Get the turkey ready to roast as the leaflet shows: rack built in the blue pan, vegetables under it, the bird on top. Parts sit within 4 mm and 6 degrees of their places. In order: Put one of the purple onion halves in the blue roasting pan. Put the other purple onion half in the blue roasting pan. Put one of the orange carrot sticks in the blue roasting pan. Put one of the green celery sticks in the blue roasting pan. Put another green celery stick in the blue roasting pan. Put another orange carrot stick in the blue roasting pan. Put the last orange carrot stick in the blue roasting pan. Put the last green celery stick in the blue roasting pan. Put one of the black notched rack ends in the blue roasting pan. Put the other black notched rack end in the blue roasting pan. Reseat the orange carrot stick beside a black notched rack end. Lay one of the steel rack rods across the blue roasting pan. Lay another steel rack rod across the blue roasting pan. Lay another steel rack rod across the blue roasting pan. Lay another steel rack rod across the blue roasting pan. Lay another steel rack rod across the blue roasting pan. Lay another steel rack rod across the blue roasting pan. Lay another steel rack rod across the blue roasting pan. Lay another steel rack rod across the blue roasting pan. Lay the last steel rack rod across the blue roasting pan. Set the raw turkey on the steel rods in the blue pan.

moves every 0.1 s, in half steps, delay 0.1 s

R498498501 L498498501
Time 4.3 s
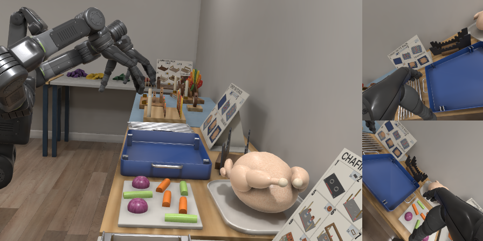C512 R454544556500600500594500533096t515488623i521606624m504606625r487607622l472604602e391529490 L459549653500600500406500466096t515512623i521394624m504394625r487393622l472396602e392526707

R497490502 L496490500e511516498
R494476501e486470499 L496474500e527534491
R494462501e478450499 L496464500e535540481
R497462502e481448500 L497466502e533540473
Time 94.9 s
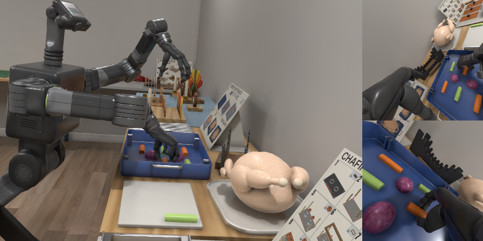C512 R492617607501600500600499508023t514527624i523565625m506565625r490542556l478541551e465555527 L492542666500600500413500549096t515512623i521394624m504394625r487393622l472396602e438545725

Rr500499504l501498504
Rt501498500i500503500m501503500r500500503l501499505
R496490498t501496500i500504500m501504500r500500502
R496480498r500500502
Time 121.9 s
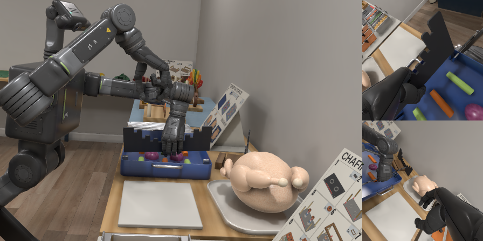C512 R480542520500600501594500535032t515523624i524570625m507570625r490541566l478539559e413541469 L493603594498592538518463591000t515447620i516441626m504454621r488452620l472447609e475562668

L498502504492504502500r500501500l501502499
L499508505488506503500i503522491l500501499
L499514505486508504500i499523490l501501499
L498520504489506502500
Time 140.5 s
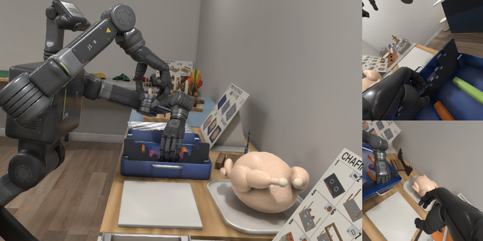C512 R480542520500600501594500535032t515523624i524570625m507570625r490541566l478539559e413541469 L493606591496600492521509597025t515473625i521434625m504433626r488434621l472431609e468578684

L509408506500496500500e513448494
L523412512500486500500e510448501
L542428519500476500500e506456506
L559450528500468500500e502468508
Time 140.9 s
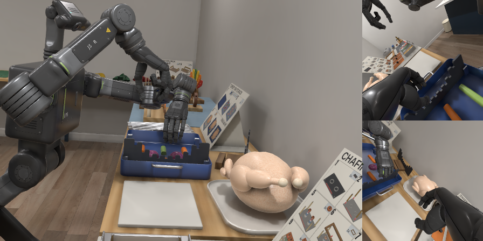C512 R480542520500600501594499535032t515523624i524570625m507570625r490541566l478539559e413541469 L495588592496600492517509598024t515473625i521434625m504433626r488434621l472431609e470568683

L572468531500464500500e499476510
L578482532497462499500e497484511
L582492535499462498500
L580496536499462498500
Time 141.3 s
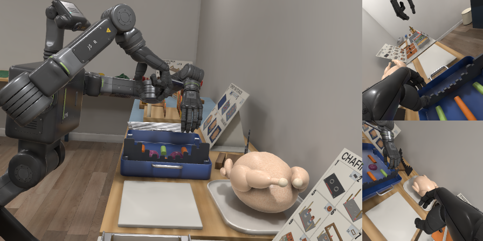C512 R481542520500600501594500535032t515523624i524570625m507570625r490541566l478539559e413541469 L510581597498600491493509599024t515473625i521434625m504433626r488434621l472431609e470563685

L582498535500460500500
L581500533500462500500
L582498535499462498500
L582498535501460497500
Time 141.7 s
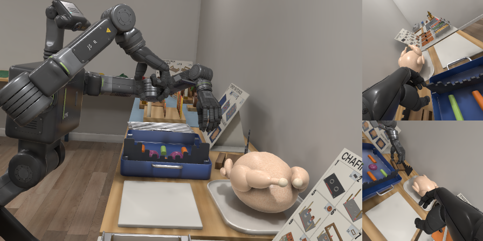C512 R480542520500600501594500535032t515523624i524570625m507570625r490541566l478539559e413541469 L527581604500600490466509594024t515473625i521434625m504433626r488434621l472431609e471561685

L582498535501460497500
L582498535499462498500e510482478
L579500534499462498500e509480476
L578506532499460498500e512484469
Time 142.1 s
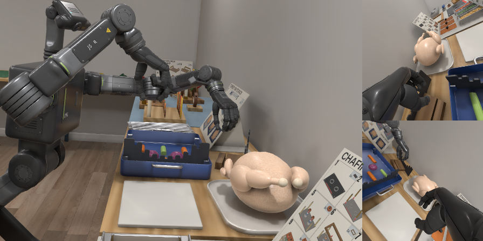C512 R480542520500600501594500535032t515523624i524570625m507570625r490541566l478539559e413541469 L544581611503599490442509581024t515473625i521434625m504433626r488434621l472431609e472558682

L571522529502460499500e507492470
L566538528502462499500
L559550525501462497500
L553558522499464498500
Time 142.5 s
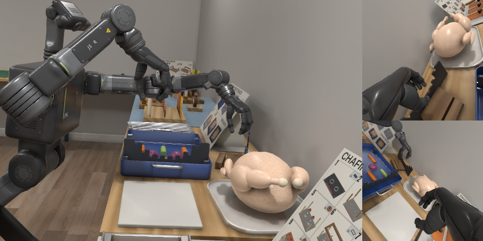C512 R480542520500600501594500535032t515523624i524570625m507570625r490541566l478539559e412541469 L560585617505600492422509561024t515473625i521434625m504433626r488434621l472431609e474556675

L544550518499470498500
L529534513499478498500
L514520508502486499500
L505508504
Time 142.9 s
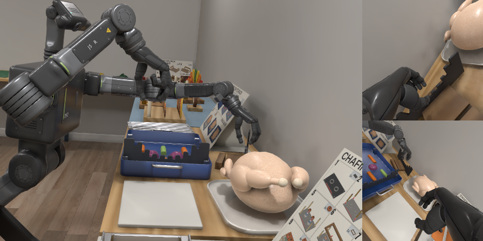C512 R481542520500600501594500535032t515523624i524570625m507570625r490541566l478539559e413541469 L569595621507599492410510543024t515473625i521434625m504433626r488434621l472431609e475559670

hold
hold
hold
L498506501
L498518501497500499500
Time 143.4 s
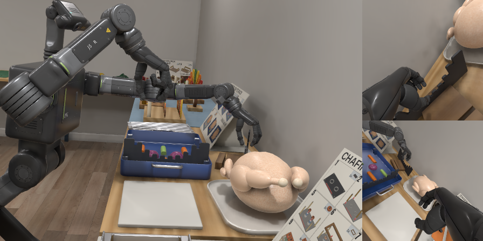C512 R480542520500600501594500535032t515523624i524570625m507570625r490541566l478539559e412541469 L570596621508600494409509541024t515473625i521434625m504433626r488434621l472431609e475559668

L497532499
L498542501
L498546501
L498544501
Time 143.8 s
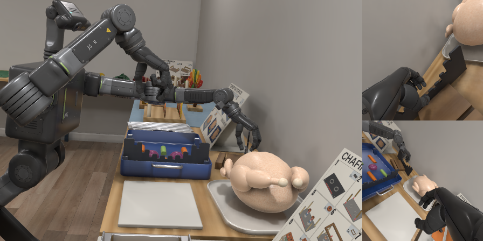C512 R480542520500600501594500535032t515523624i524570625m507570625r490541566l478539559e413541469 L571603621508599493409510541024t515473625i521434625m504433626r488434621l472431609e475563668

L497532502
L497520502
L497508502
L498502501
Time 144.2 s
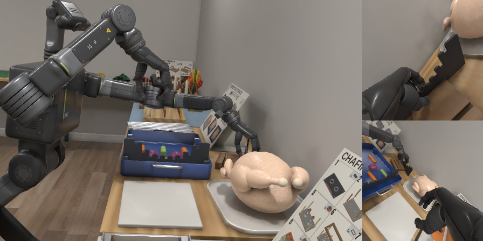C512 R481542520500600501594500535032t515523624i524570625m507570625r490541566l478539559e413541469 L571610621508599493409510541024t515473625i521434625m504433626r488434621l472431609e474567668

hold
Lt500495500i500503500m500503500r500503500l500503500
Lt500493500i500505500m500505500r500505500l500505500
Lm500505500l500505500
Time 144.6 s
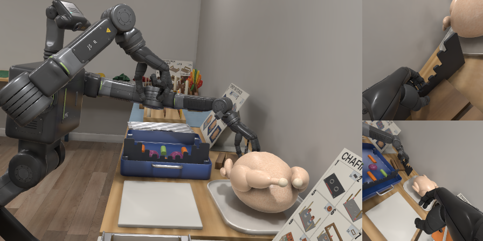C512 R480542520500600501594500535032t515523624i524570625m507570625r490541566l478539559e413541469 L571611621508599492409510541023t515472625i521434625m504434626r488434621l472432609e474567668

Lt500494500i500505500m500506500r500505500l500506500
Lt500494500i500505500m500506500r500505500l500506500
Lt500494500i500505500m500506500r500505500l501506500
Lt500494500i500505500m500506500r500505500l501506500
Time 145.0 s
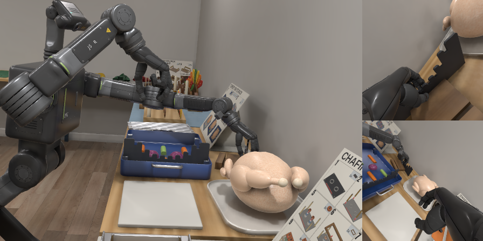C512 R480542520500600501594500535032t515523624i524570625m507570625r490541566l478539559e413541469 L571611621508599492409510541009t515464625i521440626m504441626r488440622l472439609e474567668

Lt500499499i500502500m500506500r500505500l500506500
Lt501491497i499504499m500502499r500506500
Lt502477491i499511496m500504497
Lt504464482i499517492m501506495
